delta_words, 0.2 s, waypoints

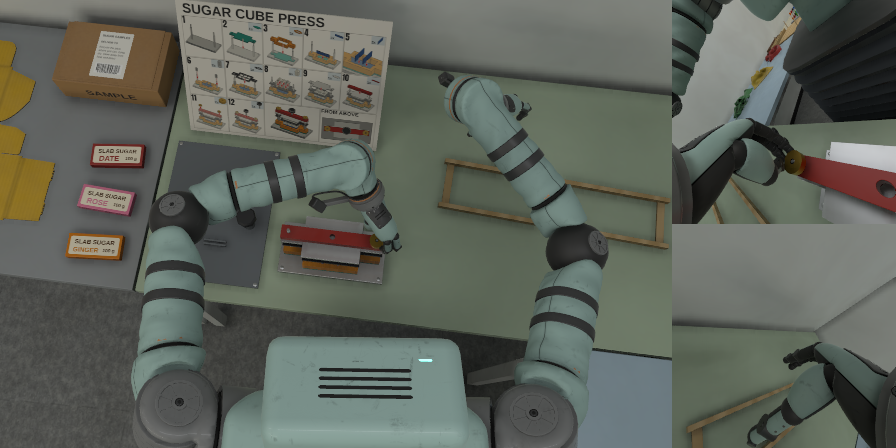R 302 1037 520, 0 100 0, 92 0 40, 81, tips 12 -11 103, 20 89 104, 6 90 105. L 81 1097 309, 1 100 0, -70 0 72, 0, tips 4 -48 96, 20 -57 105, 6 -54 104. Base. Camera 1234, 0 96 29, 100 0 0

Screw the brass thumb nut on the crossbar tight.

R left 1 tipaway 0t500501500i500500500m500500500 L left 5 down 1 away 1 tipaway 0 open 36t505535508i500492500m500490501 B500500500
